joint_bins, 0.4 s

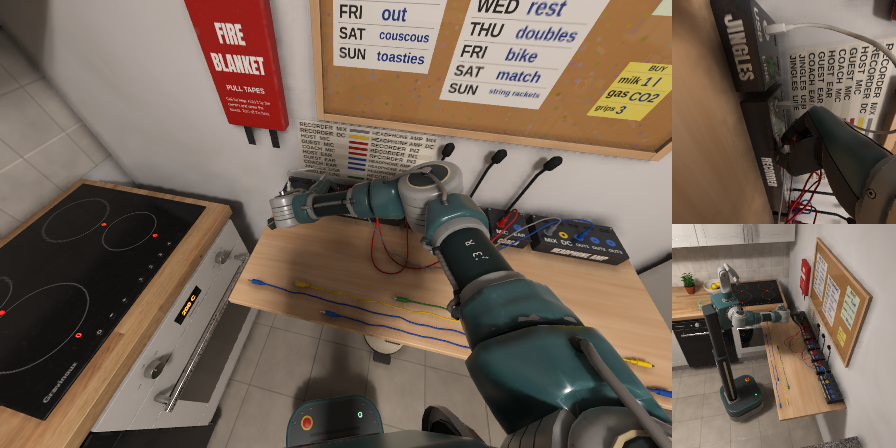R joints 78 9 -111 74 27 -94 69, 645 -72 978, 10 -71 -70, 99 -3 17, 2, tips 15 35 124, 16 60 126, 6 44 69, -10 41 62, -21 39 56. Torso joints 822. Base. Head -7 52. Camera 129 -10 1537, 62 -7 -78, -12 -99 0

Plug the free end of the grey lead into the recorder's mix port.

129 128 129 129 128 127 128 1 129 135 125 129 121 125 128 127 128 128 128 127 128 128 127 128 128 128 128 128 128
